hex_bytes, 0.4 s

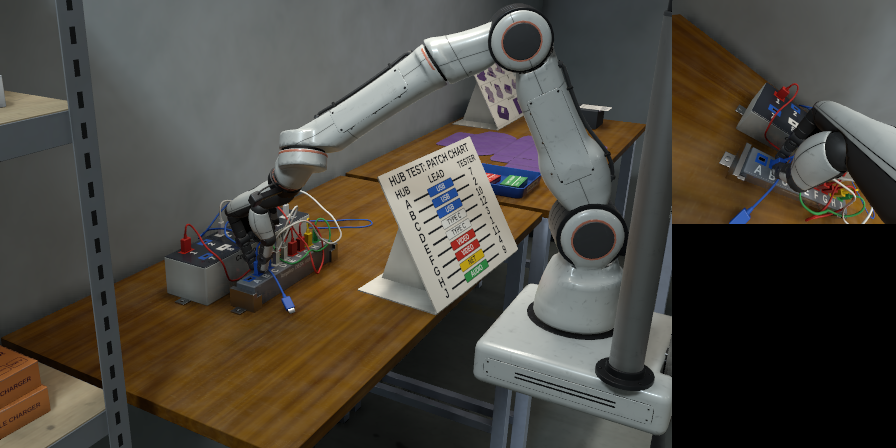R -158 605 1369, 5 99 9, -77 -2 64, 0, tips 20 50 177, 24 73 178, 9 64 89, -14 61 80, -31 59 72. Base. Camera 1560, 0 36 93, 100 -1 0

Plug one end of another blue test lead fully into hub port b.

8007EF8227F17F5800FFF7FE80F7FC8077ED7F5800800800800800800800800800800800800
